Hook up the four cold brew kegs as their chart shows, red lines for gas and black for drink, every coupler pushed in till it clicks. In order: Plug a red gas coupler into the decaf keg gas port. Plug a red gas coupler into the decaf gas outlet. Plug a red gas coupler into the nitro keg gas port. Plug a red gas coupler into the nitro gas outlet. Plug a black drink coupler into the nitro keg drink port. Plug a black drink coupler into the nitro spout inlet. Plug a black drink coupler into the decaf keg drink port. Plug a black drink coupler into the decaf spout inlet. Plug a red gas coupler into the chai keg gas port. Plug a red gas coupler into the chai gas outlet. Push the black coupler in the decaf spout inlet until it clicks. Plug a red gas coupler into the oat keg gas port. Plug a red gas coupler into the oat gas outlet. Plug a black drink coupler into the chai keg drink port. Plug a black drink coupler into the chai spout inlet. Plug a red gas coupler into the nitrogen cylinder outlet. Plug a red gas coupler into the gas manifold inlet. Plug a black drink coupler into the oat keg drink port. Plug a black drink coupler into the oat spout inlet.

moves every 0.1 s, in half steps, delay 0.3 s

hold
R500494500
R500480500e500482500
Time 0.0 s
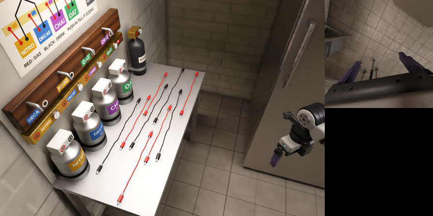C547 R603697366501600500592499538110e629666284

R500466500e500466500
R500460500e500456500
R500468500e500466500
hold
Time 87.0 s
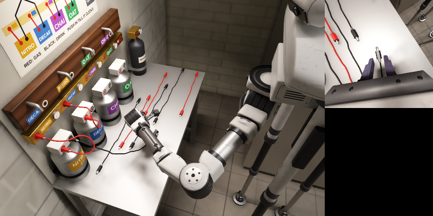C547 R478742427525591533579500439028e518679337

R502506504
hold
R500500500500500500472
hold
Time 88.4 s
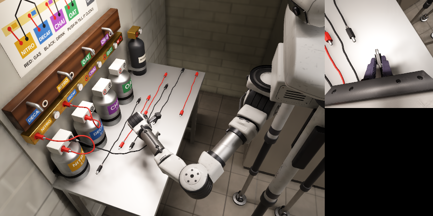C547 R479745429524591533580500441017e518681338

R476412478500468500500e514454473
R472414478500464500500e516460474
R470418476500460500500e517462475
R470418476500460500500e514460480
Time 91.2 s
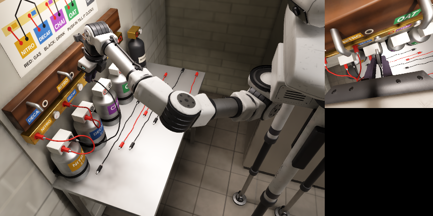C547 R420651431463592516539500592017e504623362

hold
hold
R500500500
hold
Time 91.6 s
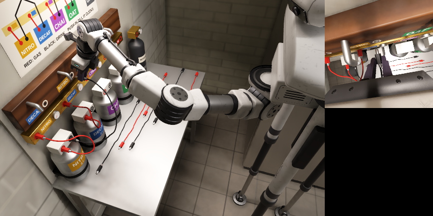C547 R415651432461591512532501595017e502624366

hold
R493500507
R485502514
R481502516
R482502512500500503500
R488500504
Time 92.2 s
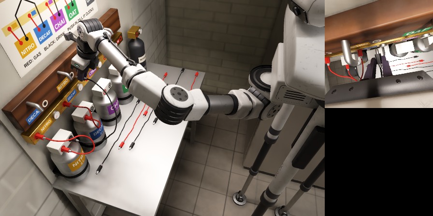C547 R414651432462591513532500595017e501624368

hold
hold
hold
R496500502
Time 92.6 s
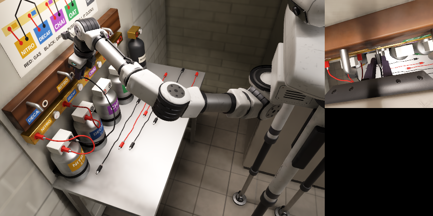C547 R411651434461591513532500595017e500625371

R489498505
R483500507
R478500507
R477500508500500500500
R477500508
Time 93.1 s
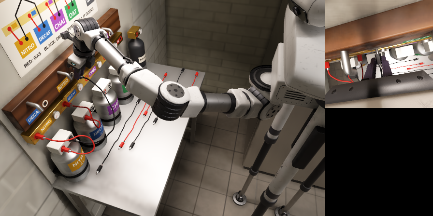C547 R410651435461591513532500595017e499625373

R480500508
R481500506
hold
hold
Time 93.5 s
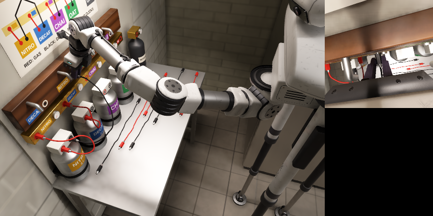C547 R407651436463592512532501595017e497625378

R496500502
R506500499
hold
hold
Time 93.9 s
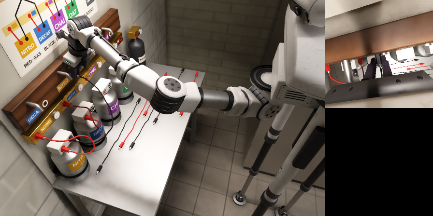C547 R407651436463592512532501595017e497625377

hold
R506498499500500500511
hold
hold
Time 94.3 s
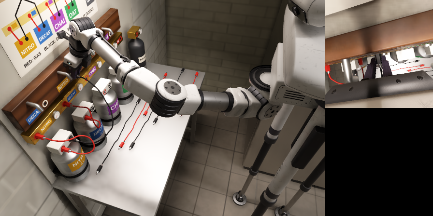C547 R407651436460591513532501595017e498625375

R506498499500500497500
hold
hold
R506488499500502500500
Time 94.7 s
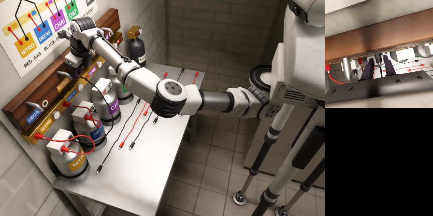C547 R408651435460591513532501595028e498625375

R518464495500506500500e512478489
R537448492502510501500
R559446490500516503500
R581466493502522501500e519510438
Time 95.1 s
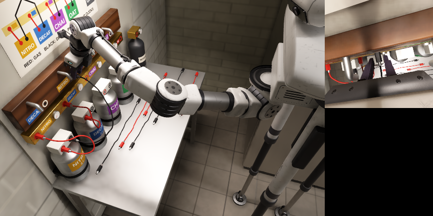C547 R409649435461591513533500594028e499624374

R596490499500526500500
R604512502502528501500
R608518503502530501500
R610520504502530501500e531526431
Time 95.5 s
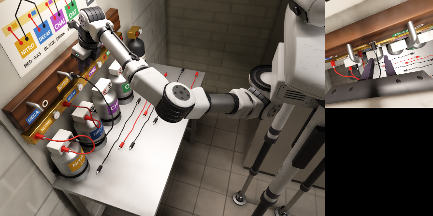C547 R424641434462591519546500589028e503623363

R609520506502530501500e531520441
R606526513502532501500e526528450
R602534523503534500500e518536461
R592544536503534500500e507538476
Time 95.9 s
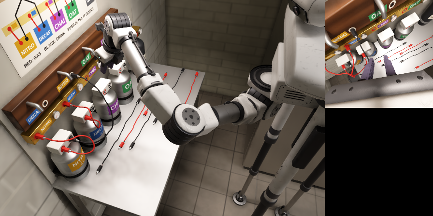C547 R445645435464589527563501578028e509628349

R581554548503534500500
R568562560503534500500
R553568567503532500500
R543572572502530501500e473540525
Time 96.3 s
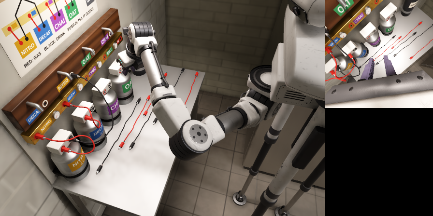C547 R464653441471589536578501562028e512636343

R541572573502530501500e472538529
R541572573502530501500e470542535
R540572572503530500500e471546538
R539572574503530500500e472540539
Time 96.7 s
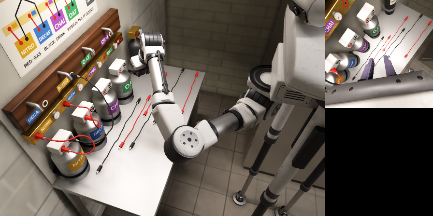C547 R473667455478588542590501544028e506644347

R540570572503530500500
R540570572503530500500
R540570572504530501500
R537572573504530501500e478542553
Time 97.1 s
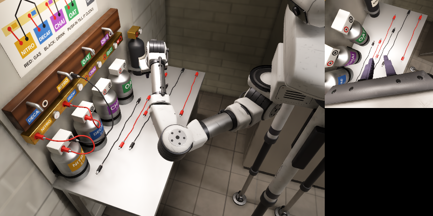C547 R481681469488587547597500524028e501652355

R533572572502528501500
R526572570502528501500
R520572568503528500500
R514576566503528500500
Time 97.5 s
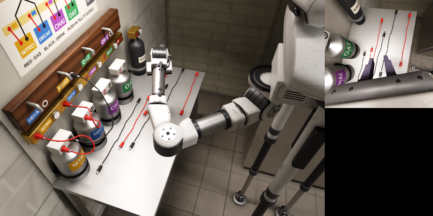C547 R488695484498586550600500504028e496661366

R510576566503528500500e491542557
R507574563503526500500e495538560
R502574563503526500500e497538564
R501576562503526500500e499540563
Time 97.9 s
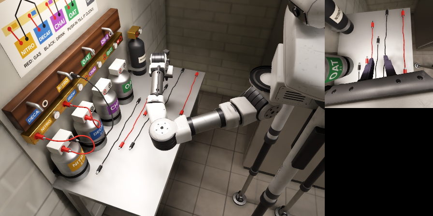C547 R492710497508585551599500484028e493671378

R499576563503526500500
R500568556503524500500
R501556547503520500500
R500538532502512501500
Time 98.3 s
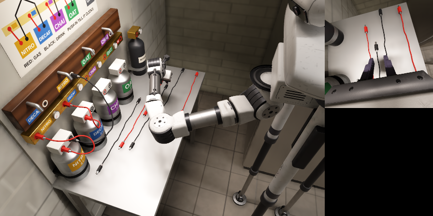C547 R492726510518584550594500466028e493678391

hold
hold
hold
R500500500500500500500
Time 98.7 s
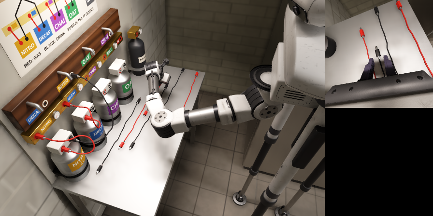C547 R492734517523584549590500457028e494683399

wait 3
R501520508500496500500
R503540517500492500500e505514511
R507552522500490500500e506518519
R507550522500492500500e507518517
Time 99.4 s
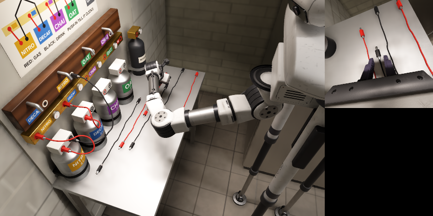C547 R492734517523584549590500457028e494684400

R509542521
R507532517500498500500
R502516511
hold
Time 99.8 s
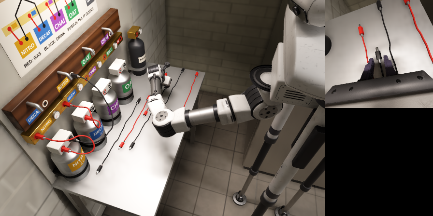C547 R494744521520584550593500463028e496687404

hold
R503500500500500500472
hold
R500500500
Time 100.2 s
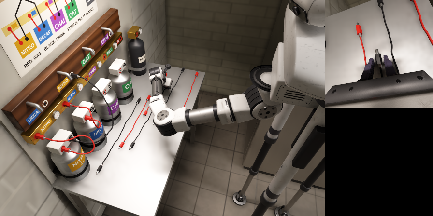C547 R494747523520584551593500463028e496688405

hold
hold
hold
hold
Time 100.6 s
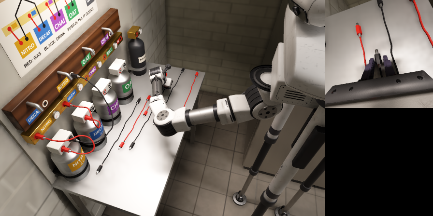C547 R494747523520584551593500463017e496688405

hold
R502474504500496500500
R500448503500492500500
R494426491500484500500e485462480
R484422471500478500500e484458460
R471424450500472500500e487462442
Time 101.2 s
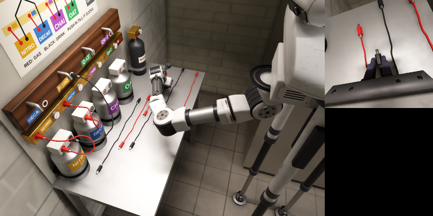C547 R494742524519584551594500466017e496687405

R463432435501468498500e493470427
R459438427500466500500e498472420
R458440424500466500500e501470422
R459442422500466500500e505470427
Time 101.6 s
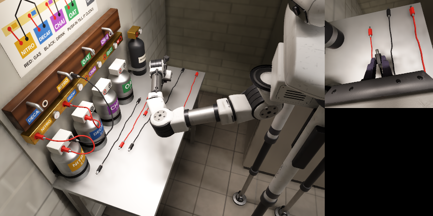C547 R489728515509584554599500483017e493679394

R459444422500466500500e509470425
R460448418500466500500e513472426
R461454416500466500500e516476428
R462458412500466500500e521480425
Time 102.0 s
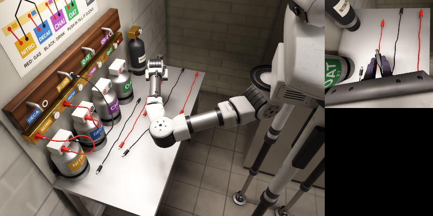C547 R481716500496584554600500507017e494673378

R463464410500466500500e526482425
R464468406500466500500e530482426
R464472406500466500500e533484428
R465474404498466499500
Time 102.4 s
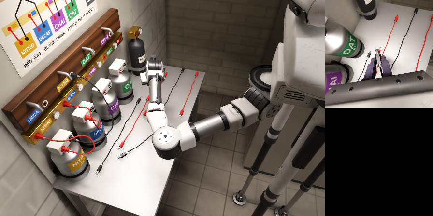C547 R474707482483584552595500531017e498669363

R465476404498466499500
R462476405500466500500
R461476406500464500500e538488446
R453476411500464500500e535480451
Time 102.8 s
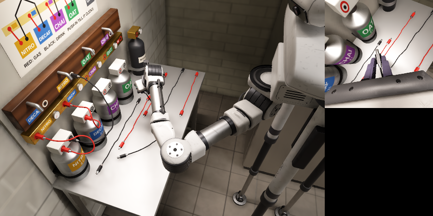C547 R466702463471584546585500552017e505667350

R444476416500464500500e526478467
R429480428500464500500e514482480
R418482440500462500500
R411486452500464500500
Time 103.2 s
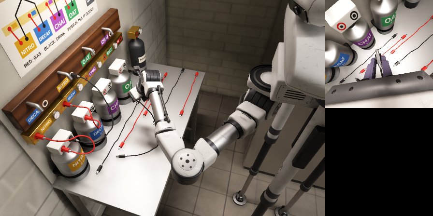C547 R457697445461584538570500572017e512664340

R410486458500466500500
R416490456499468502500
R427492451499470502500e493482507
R441494451499474502500
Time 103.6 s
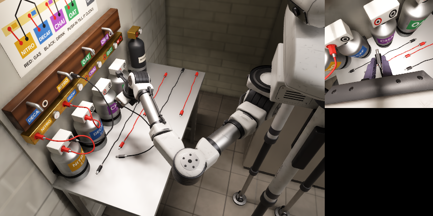C547 R440694434453584528550499587017e511661341

R457496457500480500500
R478498475
R492500490500496500500
hold
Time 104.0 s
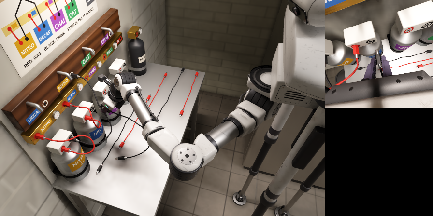C547 R428693425449584518534500594017e510659342

hold
R500500500
hold
hold
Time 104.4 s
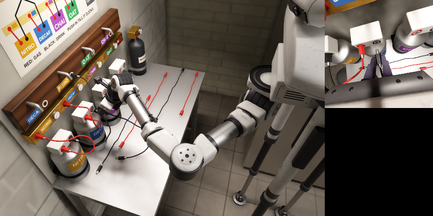C547 R427693424449584517532500595017e510659342

R491502506498498499500
R485502511500498497500
R481502513
R481500509
R488500504
hold
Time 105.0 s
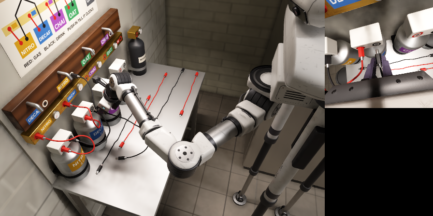C547 R425693425450585517531500595017e508659345

hold
R500500500
hold
R497500500
R492500504
R485500507
R480500508
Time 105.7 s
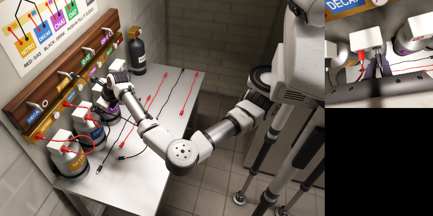C547 R423693426449585517531500595017e507659346

R478500507
R478500507
R481500506499500502500
R479500505
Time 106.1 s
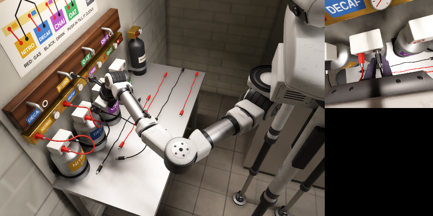C547 R420693427450585517531500595017e505659349

hold
Re499494502
R492500501
R501500498
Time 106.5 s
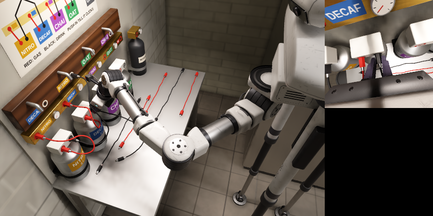C547 R419693428451586516531500595017e504658350

R505500496
hold
hold
R506500499501500498511
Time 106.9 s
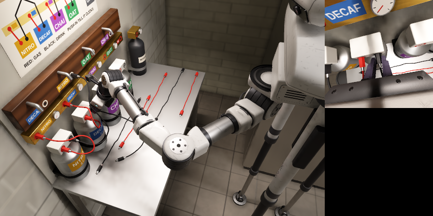C547 R419693428450585516531501595017e505658349

hold
hold
R504498498498500499500
hold
